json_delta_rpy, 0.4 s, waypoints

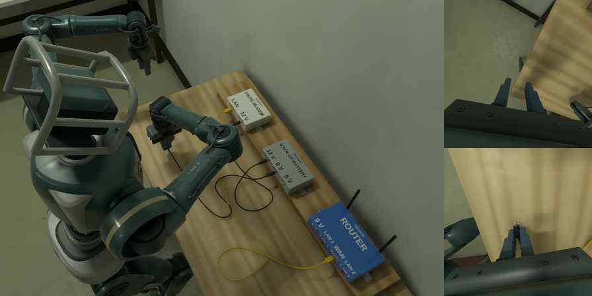R 321 137 847, -1 1 -100, 99 -12 -1, 11. L 418 402 959, 0 0 -100, 1 -100 0, 30. Base. Camera -56 -603 2033, 37 42 -83, 78 -63 3

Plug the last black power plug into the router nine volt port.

{"right": {"position": {"x": 25.8, "y": -81.1, "z": 40.0}, "rotation": {"roll": -0.2, "pitch": 0.1, "yaw": -16.3}, "grip": 0.00}, "left": {"position": {"x": 0.0, "y": -0.2, "z": 0.0}}}
